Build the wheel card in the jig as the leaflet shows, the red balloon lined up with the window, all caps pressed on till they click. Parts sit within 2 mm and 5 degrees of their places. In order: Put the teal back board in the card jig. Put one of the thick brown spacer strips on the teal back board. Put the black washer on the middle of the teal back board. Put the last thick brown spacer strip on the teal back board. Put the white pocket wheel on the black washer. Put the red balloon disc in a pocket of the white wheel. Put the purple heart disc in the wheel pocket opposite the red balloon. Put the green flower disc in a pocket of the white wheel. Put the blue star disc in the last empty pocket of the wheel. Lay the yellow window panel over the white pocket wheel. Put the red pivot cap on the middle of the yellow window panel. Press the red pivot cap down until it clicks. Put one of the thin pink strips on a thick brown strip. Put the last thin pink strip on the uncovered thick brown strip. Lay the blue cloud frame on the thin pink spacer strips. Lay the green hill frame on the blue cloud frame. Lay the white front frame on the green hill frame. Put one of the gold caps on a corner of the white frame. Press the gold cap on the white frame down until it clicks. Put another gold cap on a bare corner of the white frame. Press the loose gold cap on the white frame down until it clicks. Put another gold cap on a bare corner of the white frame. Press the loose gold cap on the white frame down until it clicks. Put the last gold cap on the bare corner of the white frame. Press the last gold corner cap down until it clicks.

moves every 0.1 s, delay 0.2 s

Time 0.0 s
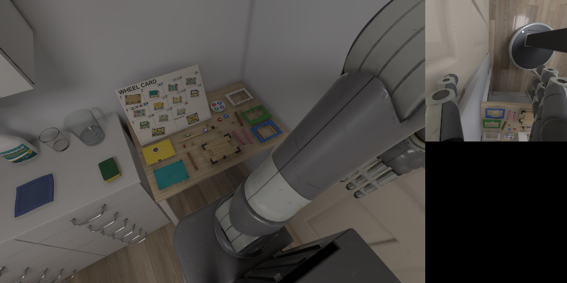C555 R624646317500600500412500453152t500408676i530590678m500590678r470590678e543526291 E472556

hold
B499500496
B496500485
B493500470
R501500498 B489500455
B487501444
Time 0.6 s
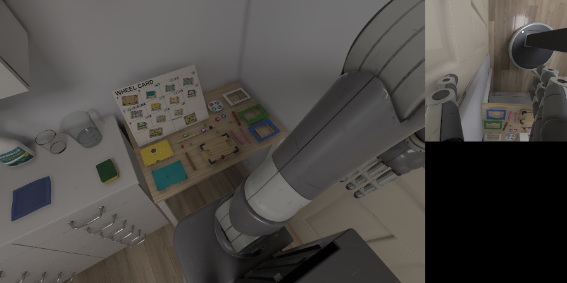C556 R624646317500600500412500453152t500408676i530590678m500590678r470590678e543526291 E472556

B485501436
B483501432
B483501430
B483501430
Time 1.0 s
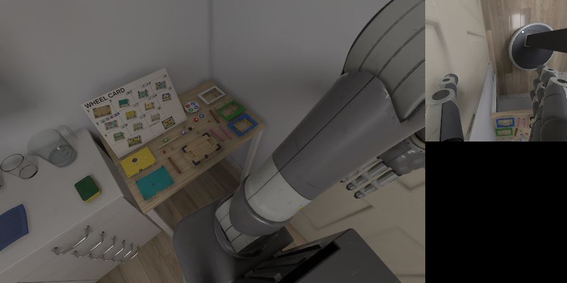C556 R624646317500600500412500453152t500408676i530590678m500590678r470590678e543526291 E472556

R500500500 B484501435
B486501444
B489501455
B492500468
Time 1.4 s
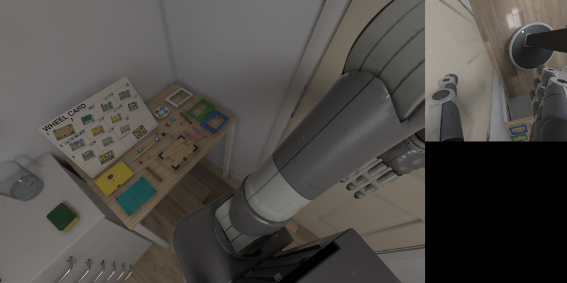C555 R624646317500600500412500453152t500408676i530590678m500590678r470590678e543526292 E472556

R499499501 B496500483
B502500491
R499500502 B511500485
R499500501 B523500468
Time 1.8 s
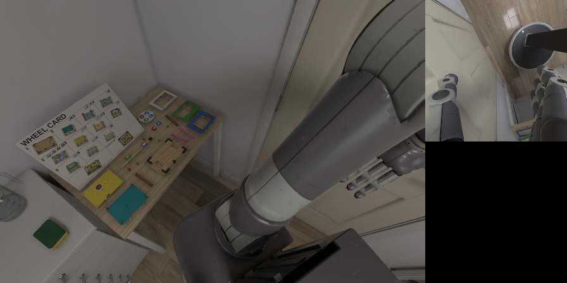C555 R624646317500600500412500453152t500408676i530590678m500590678r470590678e543526291 E472556

B534499452
B541498441
B544498437
B543498439
